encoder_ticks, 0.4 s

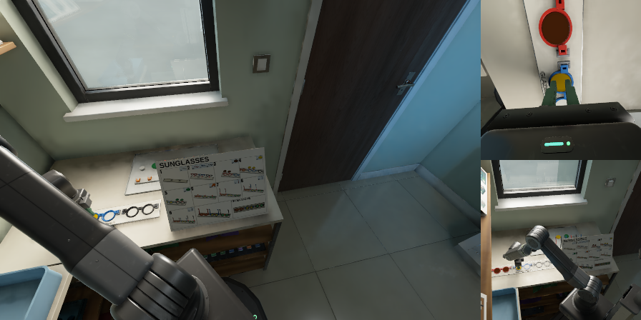R joints -16 62 75 0 43 -40, 622 91 34, -1 0 -100, 83 -56 -1, 17. Torso joints 493. Base. Head -46 45. Camera -111 -58 777, 49 -51 -71, -72 -69 0
1869,2758,2900,2050,2536,1592,17,493,0,0,2048,1523,2563

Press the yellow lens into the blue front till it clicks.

1869,2768,2896,2050,2531,1592,17,493,0,0,2048,1523,2563
